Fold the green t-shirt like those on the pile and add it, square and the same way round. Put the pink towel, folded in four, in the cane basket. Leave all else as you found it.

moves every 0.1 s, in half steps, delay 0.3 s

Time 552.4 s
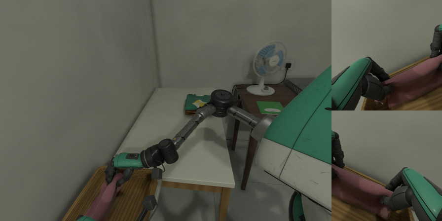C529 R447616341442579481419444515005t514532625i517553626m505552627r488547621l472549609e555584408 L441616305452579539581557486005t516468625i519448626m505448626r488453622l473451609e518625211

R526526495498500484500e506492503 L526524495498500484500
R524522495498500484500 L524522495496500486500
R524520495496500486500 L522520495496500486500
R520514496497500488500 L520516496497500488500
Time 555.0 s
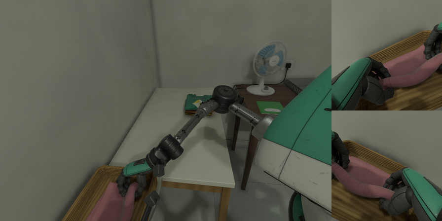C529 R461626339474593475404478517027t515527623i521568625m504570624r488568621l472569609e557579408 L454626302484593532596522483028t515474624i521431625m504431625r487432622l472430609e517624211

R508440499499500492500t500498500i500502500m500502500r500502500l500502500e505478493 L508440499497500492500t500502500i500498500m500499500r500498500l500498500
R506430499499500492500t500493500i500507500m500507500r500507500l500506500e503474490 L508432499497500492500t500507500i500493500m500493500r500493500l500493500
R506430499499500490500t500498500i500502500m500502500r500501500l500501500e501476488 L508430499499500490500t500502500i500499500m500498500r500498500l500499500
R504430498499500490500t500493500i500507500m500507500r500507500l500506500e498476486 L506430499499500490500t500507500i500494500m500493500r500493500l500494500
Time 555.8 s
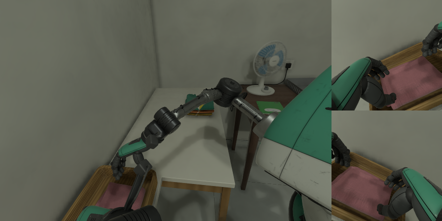C529 R464604338484595473402488518052t514513624i521580625m504580625r487580622l472583609e558570405 L457604302494595531598511483049t515485624i521421625m504421626r487420622l472418610e510611218

Ri500505500l500503499
hold
L502500500l500498499
hold
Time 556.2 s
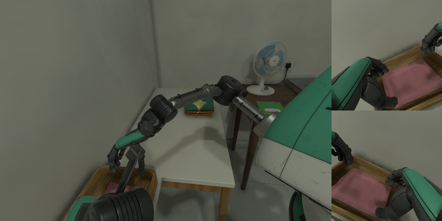C529 R464597338488596473402493517070t515504624i521589625m504589625r487590622l472591609e558567403 L458597302499595530598507482069t514495624i521411625m504411626r487411622l472409609e509606221

hold
hold
R500502500 L500500500
hold
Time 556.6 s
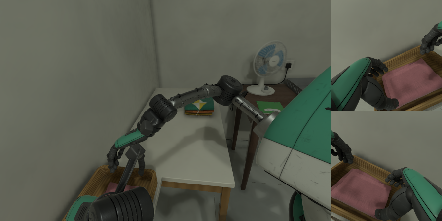C529 R464597338488596473402493517072t515503624i521591626m504590625r487592622l472592608e558567403 L458597302498595530598507482073t514497624i521409625m504410626r487409622l473411609e509606221

hold
hold
R513492505500500502500t500498500i500502500m500502500r500501500l500502499 L511494493498500502500t501501500i500499500m500498500r500498500l499495498
R525486509502500504500r500502500 L522488483498500504500t501502500i500497500m500497500r500497500l499494498
R544476513507498505500t500496500i500504500m500504500r500504500l500504499 L535478472497502506500t500504500i500496500m500496500r500496500l499493498
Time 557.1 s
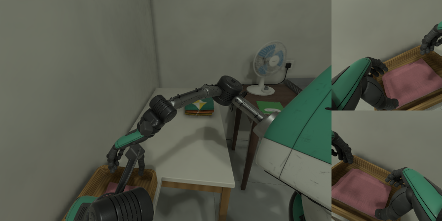C529 R464597338488596473402493517072t515503624i521591626m504590625r487592622l472592608e558567403 L457597302498595530598507482073t514497624i521409625m504410626r487409622l473411609e509606221

R554470514509498507500t500498500i500502500m500502500r500502500l500503499 L544470465495504509500t500502500i500498500m500498500r500498500l499495498
R562466515509496507500t500495500i500505500m500505500r500505500l500506498e540508530 L550466460493504511500t500505500i500496500m500495500r500496500l500495498
R564466517509496507500t500498500i500502500m500502500r500502500l500502499e538516530 L554466460495502511500t500502500i500498500m500498500r500498500l500497499
R565468519509496507500t500494500i500506500m500506500r500506500l500504498e536522530 L553468458495502511500t500506500i500494500m500494500r500494500l500494497
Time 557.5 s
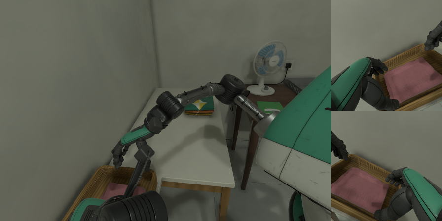C529 R470594340486596475402490516078t515500624i521594626m504593625r487594622l472594607e561567405 L462594298496596529598510481079t515500624i521406625m504406626r487406622l472406607e510606218

R565468519509498509500t500498500i500502500m500503500r500502500l500503499e535520526 L553468456493504511500t500502500i500498500m500498500r500497500l500497499
R567466518509498509500t500494500i500505500m500506500r500506500l499507497e537516524 L553466456493504511500t500506500i500496500m500494500r500494500l500495497e520478461
R567466518511496507500t500498500i500502500m500503500r500503500l500504498e533518522 L553466458493504511500t500502500m500497500r500497500l500498499e525468453
R560468517509496507500t500495499i500505499m500506500r500506500l500505497 L550470462495502511500t500505499i500494499m500494500r500494500l500496498e525470457
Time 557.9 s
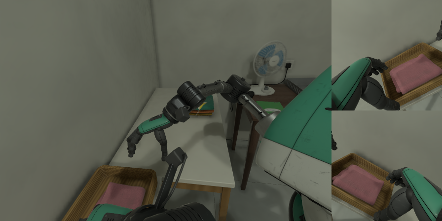C529 R482588344480596481402483514088t515495624i521599626m504598625r487599622l473596606e569570411 L473588289488596525596517479088t515505624i521401625m504402626r487401622l472402606e512604211

R552474514509496505500t500498500i500501500m500502500r500502499l500502499 L542474467495502509500t500502500i500497500m500497500r500498500e525472459
R540480512506498503500t500496499i500503499m500504500r500504499l500503498 L533480474496502504500t500504499i500496499m500496500r500496500l499496498
R529484507504498502500i500502499 L524484481496502504500
R515492504502500502500e504506504 L513492488
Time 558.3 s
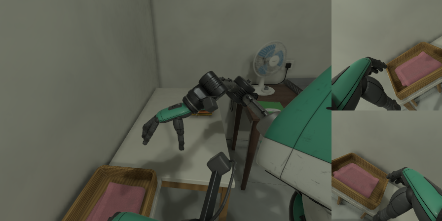C529 R495581348475596486404476511096t515491624i521603625m504604625r487604622l473602604e576573416 L483581281481596522594524476096t515509624i521396625m504397626r487396622l472398604e517599203

Re498506502
R500500500l499503498
hold
hold
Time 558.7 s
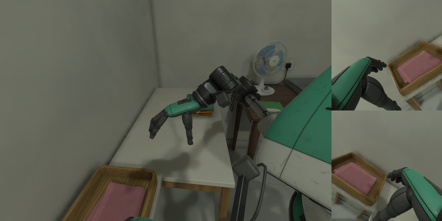C529 R500579349473596489404474509096t515488623i521605624m504606625r487607621l473601604e580574417 L487578278478596520593526475096t515512623i521394624m504394626r487393622l472396602e520596198

hold
hold
R500498500
hold
R502498500
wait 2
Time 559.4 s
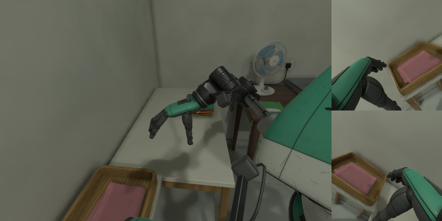C529 R500579349473596489404474509096t515488623i521606624m504606625r487607621l473601604e580575417 L487579278479596520593526475096t515512623i521394624m504394626r487393622l472396602e520596198

hold
hold
hold
hold
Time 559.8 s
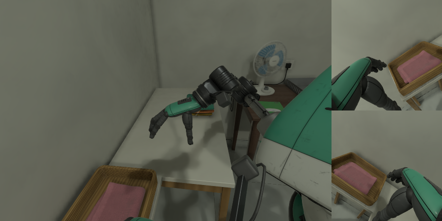C529 R500578349473596489404474509096t515488623i521606624m504606625r487607621l473601604e580574417 L487579278479596520593526475096t515512623i521394624m504394626r487393622l472396602e520596198

hold
hold
hold
hold
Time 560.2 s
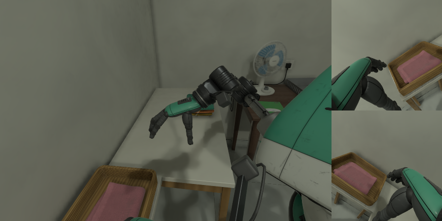C529 R500578349473596489404474509096t515488623i521606624m504606625r487607621l473601604e580574417 L487579278479596520593526475096t515512623i521394624m504394626r487393622l472396602e520596198

done
